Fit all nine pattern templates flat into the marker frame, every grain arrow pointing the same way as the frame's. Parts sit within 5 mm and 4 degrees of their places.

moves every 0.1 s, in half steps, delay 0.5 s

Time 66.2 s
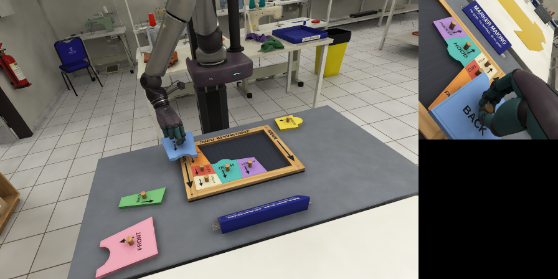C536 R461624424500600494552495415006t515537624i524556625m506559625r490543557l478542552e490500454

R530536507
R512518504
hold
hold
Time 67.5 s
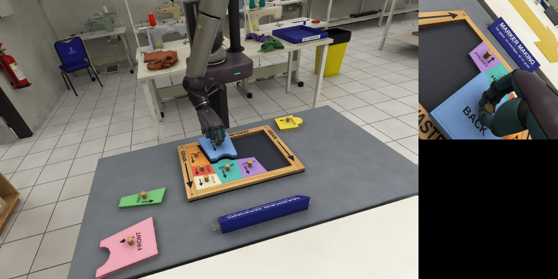C536 R490633428499600496551497414006t515537624i524556625m506559625r490542557l478542551e507502454

hold
R498504501
R498510501501498497500
R498514501
R499516498
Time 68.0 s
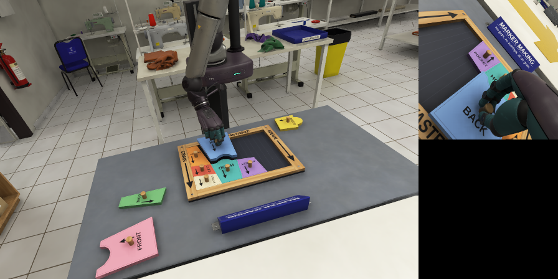C536 R490633428499600496551497414006t515537624i524556625m506559625r490542557l478542551e507502454

R498510489
R498506485
R497504488496500500500
R498508497492500498500
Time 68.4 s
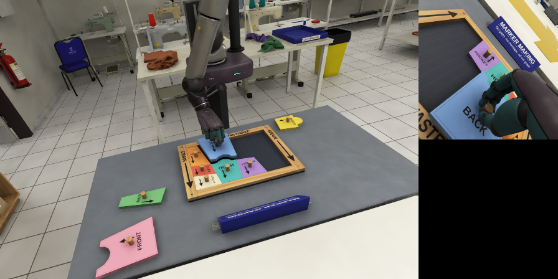C536 R490635428500600496552497414006t515537624i524556625m506559625r490542557l478542551e506504452

R497510502489500497500
R495512503488500496500
hold
R496506500495500499500
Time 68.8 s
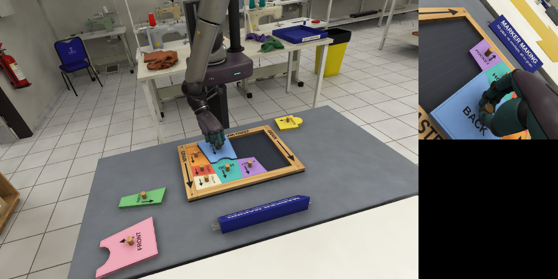C536 R489637426500600496552497415006t515537624i524556625m506559625r490542557l478542551e506506450

hold
hold
hold
Rt499505499i499499500m500498499
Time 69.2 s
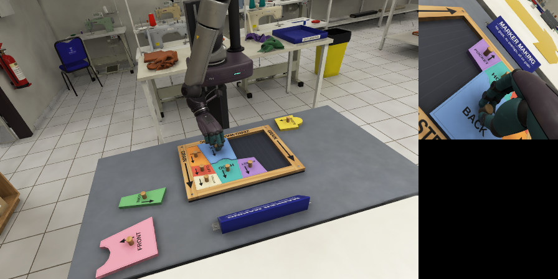C536 R489639426502600491552491415006t515536624i524556625m506558625r490542557l478542551e504510447

Rt500502500i500499500m500499500
R497498499t500499500i500501500m500501500
R497492499t500497500i500503500m500503500
R493470497t500495500i500505500m500505500
R486444492499498498500t500494500i500509500m500506501r500500502l500499501
R458430469495494496500t500495500r500498507l501497503
R427434446490490492500t500498500i500504500r500498506l501498505
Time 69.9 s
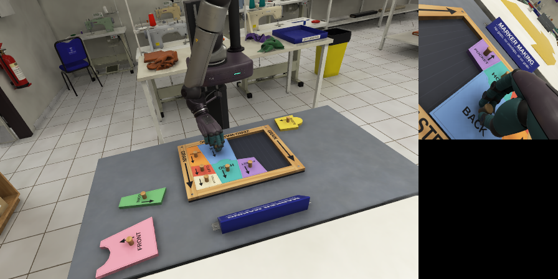C536 R489639426502599489552490415007t515535624i524556625m506558625r490542557l478542551e504510447

R399456426482486485500m500501500r500500502e420512483
R386478417474484483500r500500502
R383494414474484488500r500499503l500500502
R383498412479484496500
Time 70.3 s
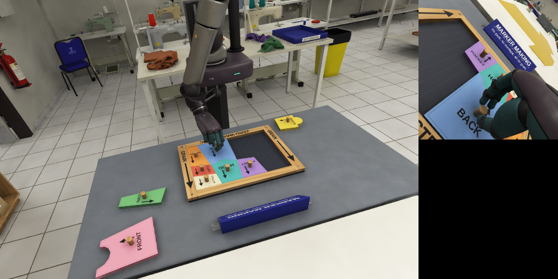C536 R487633425502599489552489416020t515529624i524563625m506564625r490542558l478541552e502503452

R385500411485486502500r500500502l500500502
R386500408491488508500
R389500406505486511500l501500502
R390500403517486516500
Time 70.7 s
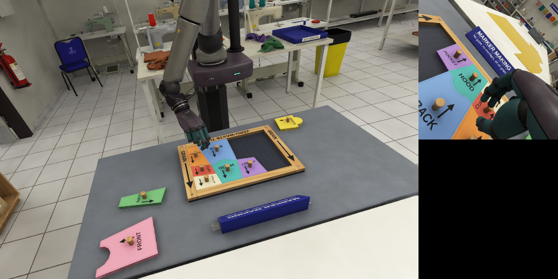C536 R471626411511597478558475422023t515528624i524566625m506565625r490541563l479539557e487508447

R393506404528486516500
R398516410530486515500
R421528431523490512500
R447536455511494507500
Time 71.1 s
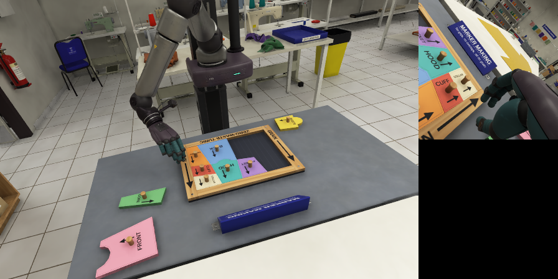C536 R450626395512595471565470430023t515528624i524566625m506565625r490540566l478539559e475519443

R476526480
R493512492501498502500
hold
hold
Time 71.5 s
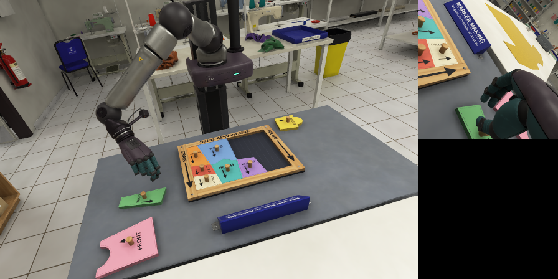C536 R431628379506599488573487433023t515528624i524566625m506565625r490540566l479539560e467534438

R501498502498500501500
hold
hold
R501516502
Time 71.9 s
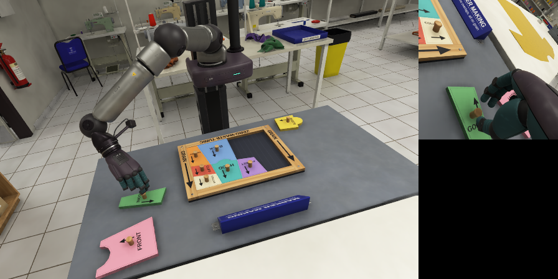C536 R426633375505600492575491434023t515528624i524566625m506565625r490540566l479539560e464540438

R500536500t500505500i500496500m500495500
R501544502
R503534501t500505500i500496500m500495500
R503520501497500499500t500505500i500496500m500495500
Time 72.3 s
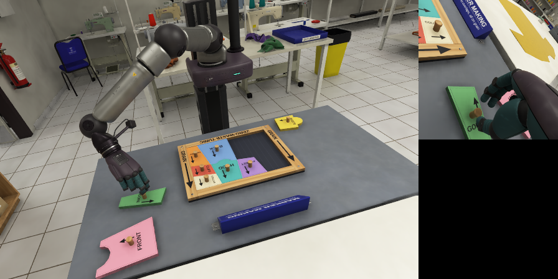C536 R426633375504600492575491434023t515528624i524566625m506565625r490540566l479539560e464540438

Ri500496500m500495500
R501504502t500505500i500496500m500495500
R501502502t499500500i500495500m500494500
R502500503t500503499i499499500m500499499
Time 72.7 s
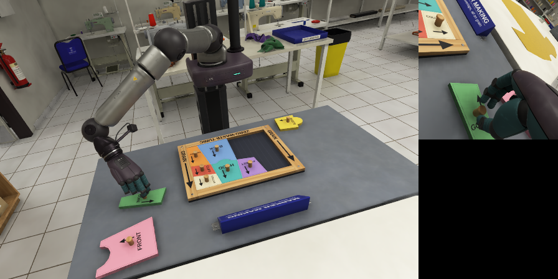C536 R426638375504600492575491434015t515532624i524562625m506561625r490540566l479539560e462544437

R500498504t500507497i499498499m500498498r500500499l500500498
R500490504t501510497m500498498r500500497
R501480502i499496498m500496498l501500497
R501462502r500500497
